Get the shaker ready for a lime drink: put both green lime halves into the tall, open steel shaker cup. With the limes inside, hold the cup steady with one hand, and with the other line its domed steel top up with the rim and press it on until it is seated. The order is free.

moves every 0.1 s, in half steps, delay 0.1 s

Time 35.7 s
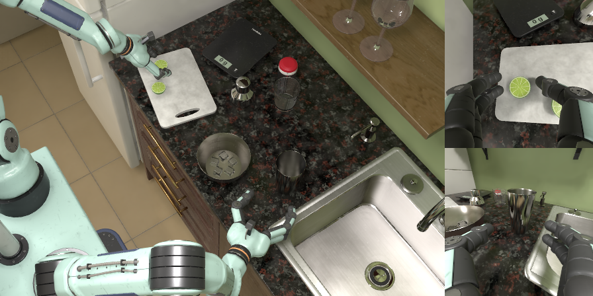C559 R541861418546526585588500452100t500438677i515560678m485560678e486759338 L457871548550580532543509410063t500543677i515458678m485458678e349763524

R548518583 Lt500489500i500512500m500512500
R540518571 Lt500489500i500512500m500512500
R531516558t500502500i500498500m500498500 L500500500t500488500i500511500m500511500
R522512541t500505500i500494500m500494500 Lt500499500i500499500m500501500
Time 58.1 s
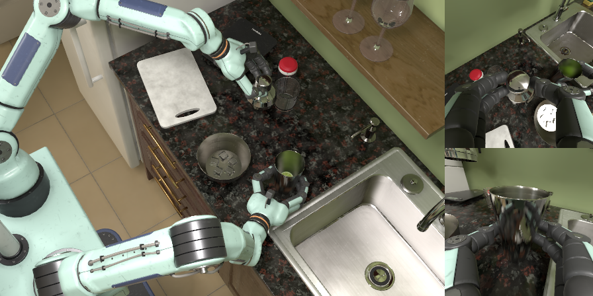C559 R554866440546526585588500452066t500452676i515542678m485539678e495768355 L535818487563578500500500400038t500531676i515471678m485471678e405769509

L537498402500512497500
L537498402500510500500
L539500401500510500500
L537504402
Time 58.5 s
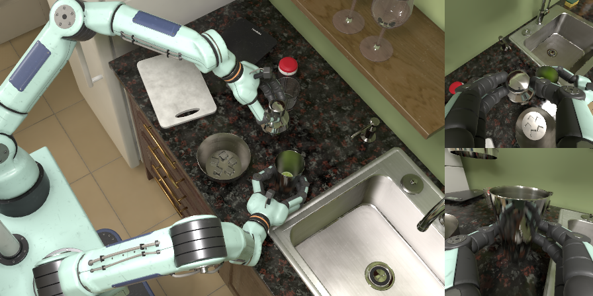C559 R554866440546526585588500452066t500452676i515542678m485539678e495768355 L543817466563577494491500400038t500531676i515471678m485471678e416770500

L535512409
L527522424
L520530443
L511530472
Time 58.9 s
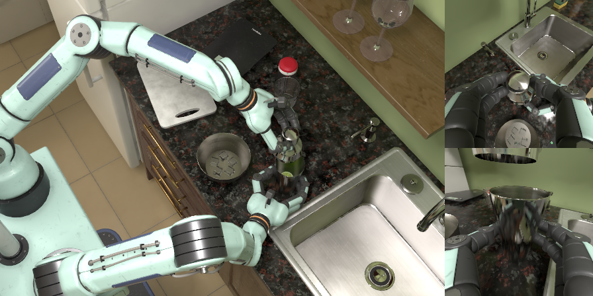C559 R554866440546526585588500452066t500452676i515542678m485539678e495768355 L551821446563578493489500401038t500531676i515471678m485471678e426773488

L502526490
L500514500
hold
hold
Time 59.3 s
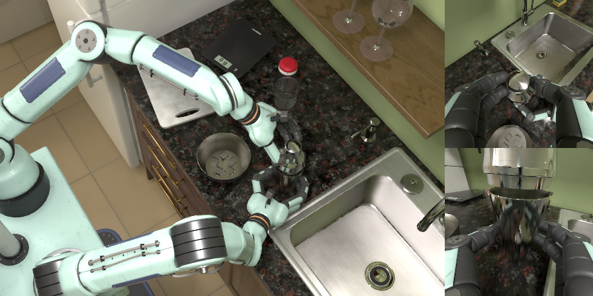C559 R554866440546526585588500452066t500452676i515542678m485539678e495768355 L552826442563577493489500401038t500531676i515471678m485471678e429775487

hold
L499500498
L500504500
L500508500
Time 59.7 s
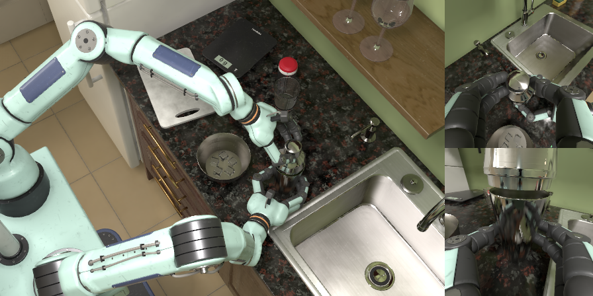C559 R554866440546526585588500452066t500452676i515542678m485539678e495768355 L552826442563577493489500401038t500531676i515471678m485471678e429775487

L500510500
L500510500
L500510500
L498510501
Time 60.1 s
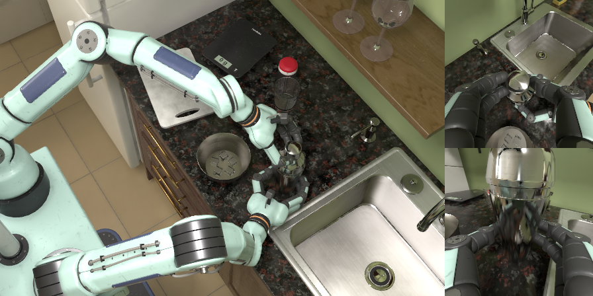C559 R554866440546526585588500452066t500452676i515542678m485539678e495768355 L552829442563577493489500401038t500531676i515471678m485471678e429775487

L497510500
L499506498
hold
hold
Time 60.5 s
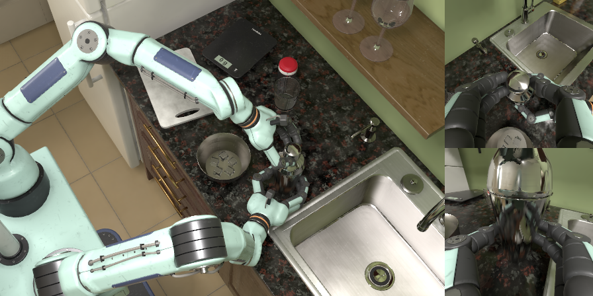C559 R554866440546526585588500452066t500452676i515542678m485539678e495768355 L552830442563577493489500401038t500531676i515471678m485470678e429776487

hold
L498498501
hold
R500500500
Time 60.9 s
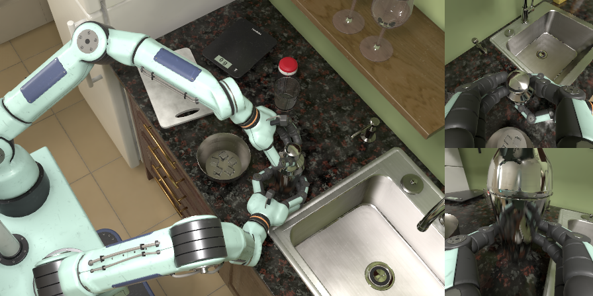C559 R554866440546526585588500452066t500452676i515542678m485539678e495768355 L552830442563577493489500401038t500531676i515471678m485471678e429776487

hold
hold
hold
L500504500
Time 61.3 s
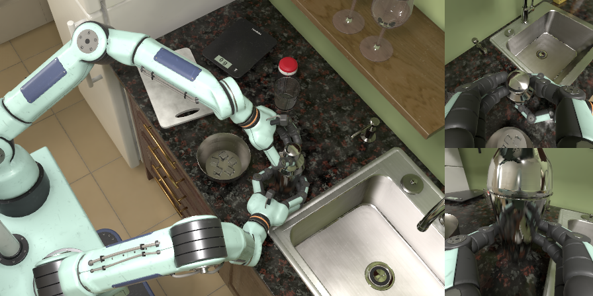C559 R554866440546526585588500452066t500452676i515542678m485539678e495768355 L552830442563577493489500401038t500531676i515471678m485471678e429776487

L500510500
L498516501
L498522501
L498526501
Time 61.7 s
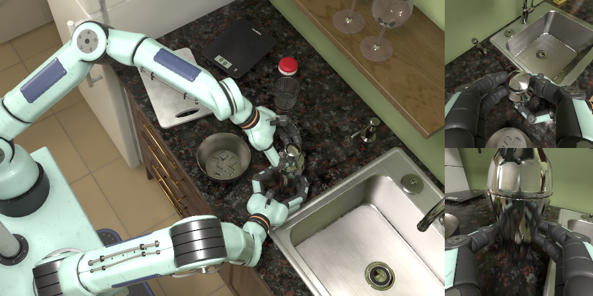C559 R554866440546526585588500452066t500452676i515542678m485539678e495768355 L552830442564577493489500401037t500531676i515471678m485471678e429776487

L501530502
L501536502
L500540503
L501538502
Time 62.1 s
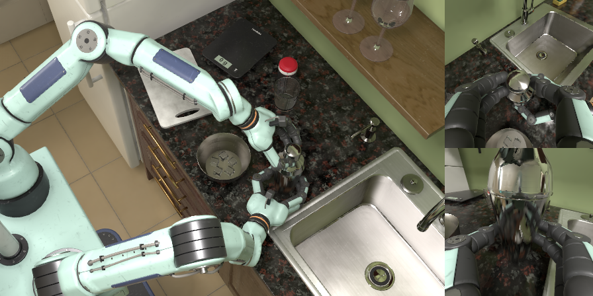C559 R553866440546526585588500452066t500452676i515542678m485539678e495768355 L552831442564576493489500401037t500531676i515471678m485471678e429776488

hold
hold
L501520502
L501510502
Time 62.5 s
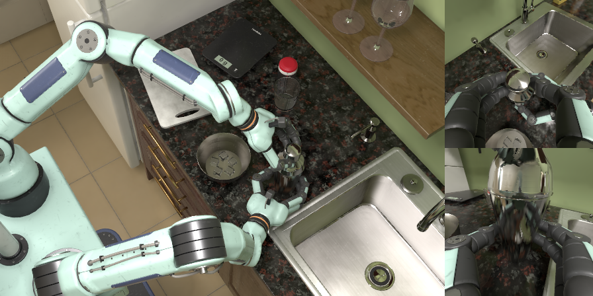C559 R553866440546526585588500452066t500452676i515542678m485539678e495768355 L552832442564576493489500401037t500531676i515471678m485471678e429776488

L501502502
L501494502
L500492500
L500492500
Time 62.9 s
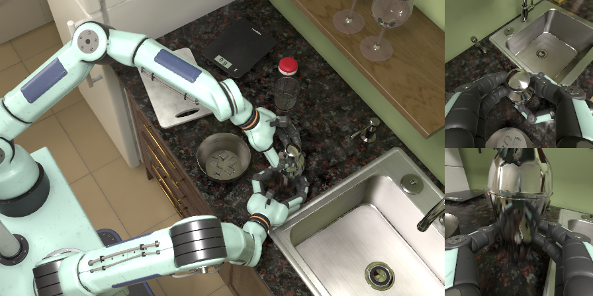C559 R554866440546526585588500452066t500452676i515542678m485539678e495768355 L552832442563577493489500401037t500531676i515471678m485471678e429776487

hold
hold
L499496498
Rt500508500i500493499m500493499 L499500498t500482494i500514496m500514496
Rt500503500i500498500m500498500 Lt500494498i500505499m500505499
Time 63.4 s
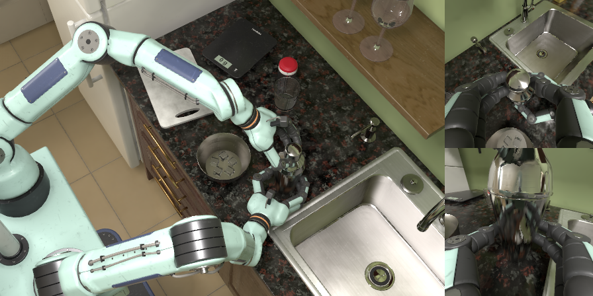C559 R554866440546526585588500452066t500452676i515542678m485539678e495768355 L552832442563577493489500401037t500531676i515471678m485471678e429776487

Rt500499500i500501500m500501500 Lt500501500i500499500m500499500
hold
Rt500499500i500501500m500501500 L500500500t500501500m500499500
Rt500499500i500501500m500501500 Li500499500
Rt500497500i500503500m500503500 Lt500503500i500498500m500498500
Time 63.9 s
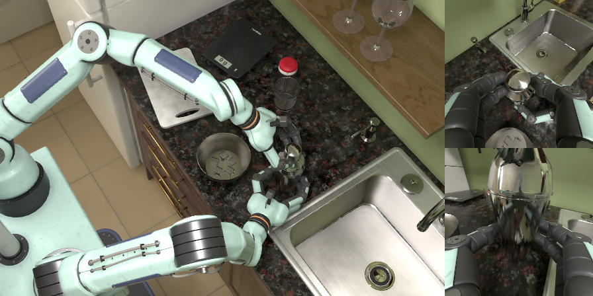C559 R554866440546526585588500452069t500451677i515544678m485541678e495768355 L552832442563577493489500401042t500533676i515469678m485469678e429776487

Rt500493500i500508500m500508500 Lt500507500i500493500m500493500
Rt500491500i500511500m500513500 Lt500510500i500490500m500488500
Rt500489500i500512500m500515500 Lt500510500i500490500m500488500
Rt500494500 Lt500506500m500493500
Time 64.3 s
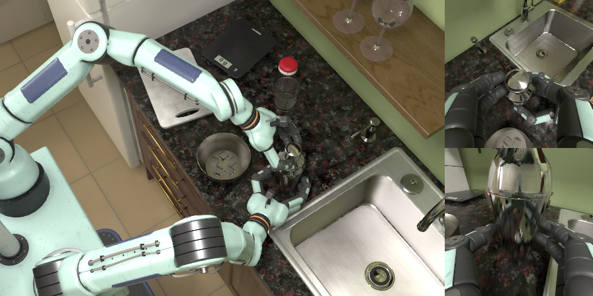C559 R554866440546526585588500452082t500445677i515550678m485548678e495768355 L552832442563577493489500401054t500539676i515463678m485463678e429776487

Rt500498500
R497498497t500501500 L498498501t500501500
R491494484 L496482501t500504500i500496500m500496500
R481490466t500499500i500502500m500502500 L493464501t500508500i500492500m500493500
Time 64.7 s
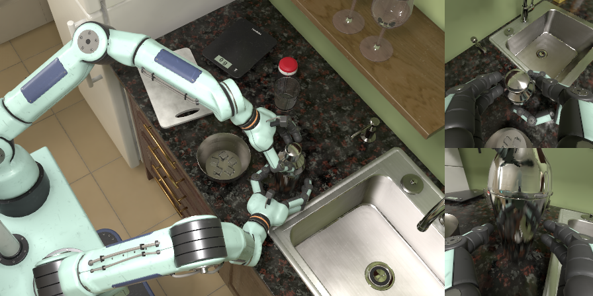C559 R553866440546526585588500452096t500439677i515558678m485558678e495767355 L552832442563577493489500401066t500545676i515457678m485456678e429776487

R470482444t500496500i500505500m500505500 L482442500t500509500i500491500m500491500
R462478428 L470428502
R456476422 L460422503
R459478425 L457428505
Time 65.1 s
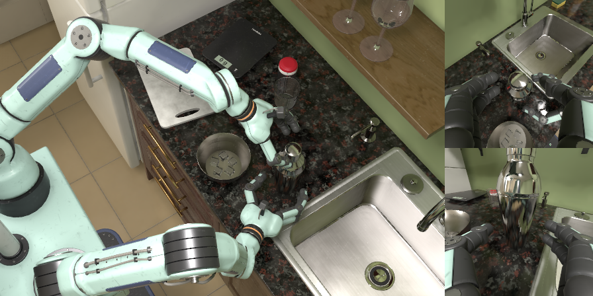C559 R548863429547526585588500452102t500437677i515562678m485562678e491762347 L549821442563577493489500401082t500553676i515449678m485448678e425771487

R466482439 L464444504
R476486457 L474462504
R488494476 L487480503
R496498493
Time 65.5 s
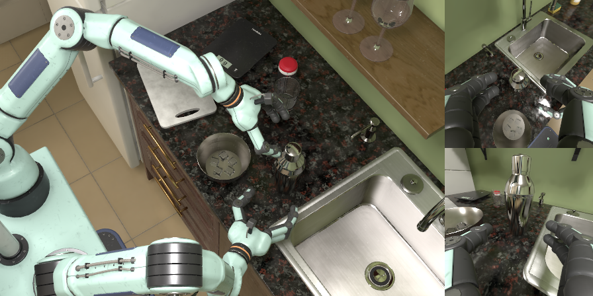C559 R540859415547526585588500452104t500436677i515563678m485563678e484757339 L541808443563577493489500401084t500554676i515448678m485447678e418764489

L500500500
hold
hold
hold
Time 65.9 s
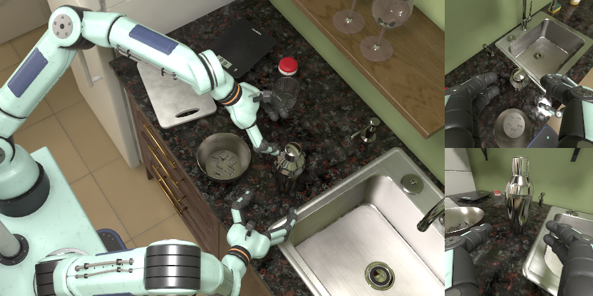C559 R540858414546526585588500452104t500436677i515563678m485563678e484757338 L540807443563577493489500401084t500554676i515448678m485447678e418763489

hold
hold
hold
hold
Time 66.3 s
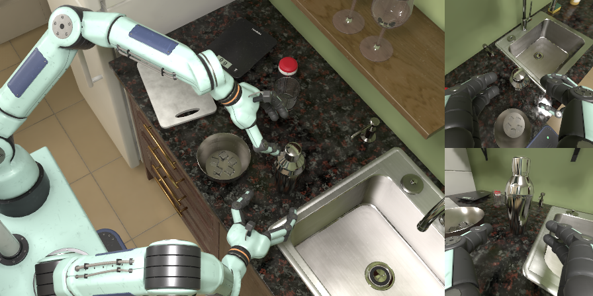C559 R540858414546526585588500452104t500436677i515563678m485563678e484757338 L540807443563577493489500401084t500554676i515448678m485447678e418763489

hold
hold
hold
hold
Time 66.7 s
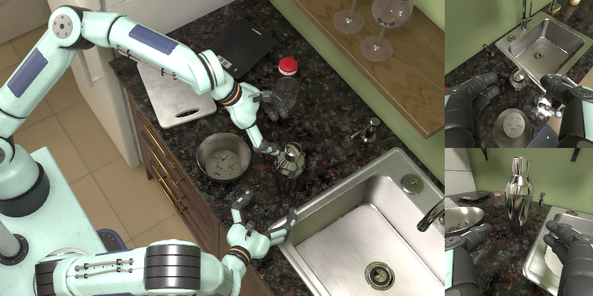C559 R540858414546526585588500452104t500436677i515563678m485563678e484757338 L540807443563577493489500401084t500554676i515448678m485447678e418763489

done
